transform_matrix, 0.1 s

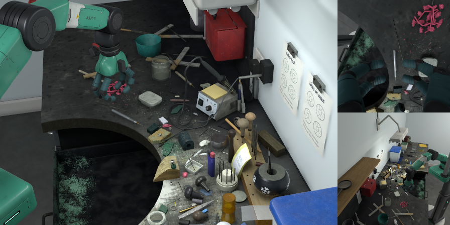R 13 632 73, 0 0 -100, 12 99 0, 36, tips 18 -26 131, 18 25 131, -18 25 131, -18 -25 131. Camera 911 -319 933, -48 65 -58, 82 57 -4
matrix: -0.993 0.121 0.000 0.013 0.121 0.993 -0.003 0.632 -0.001 -0.003 -1.000 0.073; gripper: 0.036; thumb: 0.018 -0.026 0.131; index: 0.018 0.025 0.131; middle: -0.018 0.025 0.131; ring: -0.018 -0.025 0.131

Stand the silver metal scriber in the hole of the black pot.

matrix: -0.993 0.121 -0.001 0.010 0.121 0.993 0.001 0.638 0.001 0.001 -1.000 0.061
